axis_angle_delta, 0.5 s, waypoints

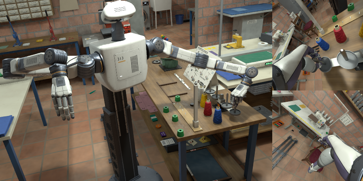R 360 -420 475, 0 -1 -100, 96 -29 0, 96, tips 15 -12 123, 21 106 124, 4 106 125, -13 107 122, -28 104 102. L 389 602 116, 1 0 -100, 4 100 0, 3, tips 16 -37 124, 24 -56 125, 6 -55 125, -10 -42 56, -22 -42 51. Base. Camera 1294 -637 976, -78 45 -44, 54 84 -10

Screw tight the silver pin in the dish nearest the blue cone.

right position: -0.1 0.0 0.0; rotation: 0.83 -0.55 0.02 0.1; thumb: 0.0 0.0 0.0
left position: 0.0 -0.1 0.1; rotation: 0.12 0.30 -0.95 2.2; gripper: 0.0; thumb: -0.2 -1.2 -0.4; index: -0.2 0.6 -0.2; middle: 0.0 0.7 -0.4; ring: 0.0 -0.1 -0.1; little: 0.0 0.0 0.0
base: 0.0 0.0 0.0
